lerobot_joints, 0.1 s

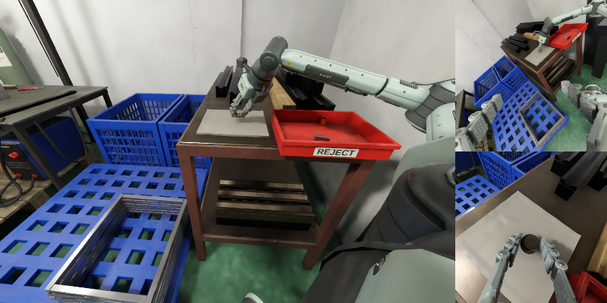R joints 86 88 -72 113 -111 74 43, 565 -483 50, 60 -18 -78, -29 -96 0, 42. L joints 92 52 -31 114 -67 84 -8, 435 96 331, 36 -77 -52, -93 -25 -27, 116. Torso joints 151. Camera 136 -58 280, 63 -54 -56, -65 -76 0
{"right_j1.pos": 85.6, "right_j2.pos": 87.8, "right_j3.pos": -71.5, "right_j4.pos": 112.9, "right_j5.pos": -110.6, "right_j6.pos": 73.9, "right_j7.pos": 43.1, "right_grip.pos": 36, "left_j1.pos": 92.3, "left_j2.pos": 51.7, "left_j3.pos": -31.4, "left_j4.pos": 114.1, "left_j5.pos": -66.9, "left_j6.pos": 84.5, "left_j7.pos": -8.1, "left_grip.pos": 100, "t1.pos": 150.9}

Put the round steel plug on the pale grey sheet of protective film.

{"right_j1.pos": 84.1, "right_j2.pos": 88.0, "right_j3.pos": -72.5, "right_j4.pos": 113.0, "right_j5.pos": -112.0, "right_j6.pos": 71.6, "right_j7.pos": 43.9, "right_grip.pos": 28, "left_j1.pos": 92.2, "left_j2.pos": 51.7, "left_j3.pos": -31.4, "left_j4.pos": 114.1, "left_j5.pos": -66.8, "left_j6.pos": 84.4, "left_j7.pos": -8.2, "left_grip.pos": 100, "t1.pos": 150.9}
